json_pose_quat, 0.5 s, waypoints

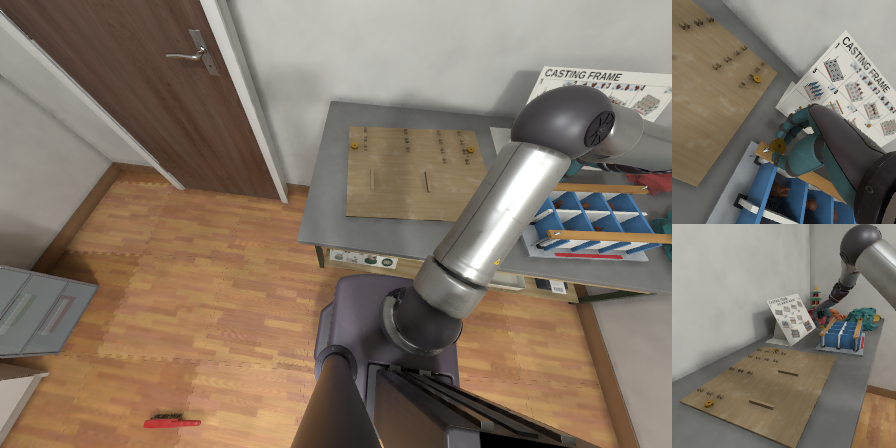R 510 -398 143, -1 0 -100, 99 10 -1, 19, tips 16 28 124, 24 64 125, 6 61 126, -10 43 56, -22 42 51. Base. Camera 4 161 671, 44 6 -90, 14 -99 0
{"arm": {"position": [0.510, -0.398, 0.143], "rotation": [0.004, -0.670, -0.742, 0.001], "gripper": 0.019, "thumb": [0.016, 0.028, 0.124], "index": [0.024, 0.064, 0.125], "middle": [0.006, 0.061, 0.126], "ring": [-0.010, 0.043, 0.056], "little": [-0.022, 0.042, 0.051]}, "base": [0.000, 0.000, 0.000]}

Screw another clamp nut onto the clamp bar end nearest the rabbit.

{"arm": {"position": [0.504, -0.391, 0.132], "rotation": [-0.002, -0.673, -0.740, 0.000], "gripper": 0.004, "thumb": [0.017, 0.040, 0.121], "index": [0.023, 0.059, 0.124], "middle": [0.006, 0.055, 0.123], "ring": [-0.011, 0.043, 0.055]}}
